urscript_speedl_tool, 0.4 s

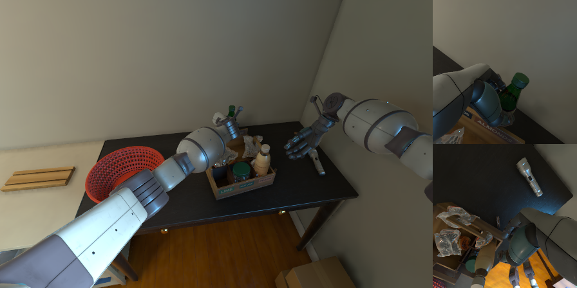R 321 595 624, -84 46 -27, 44 89 13, 36, tips 21 30 153, 30 86 155, 6 86 155. L 73 625 879, 48 60 64, 80 -1 -60, 54, tips 20 -15 153, 31 -89 154, 6 -91 154. Base. Head 8 42. Camera 1533, 0 67 74, 100 0 0

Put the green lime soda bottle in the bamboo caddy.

speedl(in_tool([0.000, 0.000, 0.000, 0.00, 0.00, 0.00]), a=5) # right
rq_move(179) # right
set_thumb([0.000, 0.000, 0.000]) # right
set_index([0.000, 0.000, 0.000]) # right
set_middle([0.000, 0.000, 0.000]) # right
speedl(in_tool([0.038, 0.002, -0.030, 0.00, 0.00, 0.00]), a=5) # left
rq_move(171) # left
set_thumb([0.000, 0.000, 0.000]) # left
set_index([0.000, 0.000, 0.000]) # left
set_middle([0.000, 0.000, 0.000]) # left
set_base([0.000, 0.000, 0.000])
set_head([0.00, 0.00])
